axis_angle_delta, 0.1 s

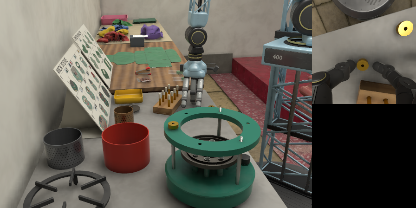R 255 -378 24, -1 0 -100, 87 50 -1, 36, tips 0 -30 176, 30 125 157, 0 29 178, -30 124 157. Base. Camera 1301 381 540, -66 -64 -39, -68 73 -3

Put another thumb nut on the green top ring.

position: 0.0 0.0 0.0; rotation: 0.53 -0.84 0.06 0.3; gripper: 2.3; thumb: 0.0 0.5 0.0; middle: 0.0 -1.0 0.0; ring: 0.0 0.0 0.0
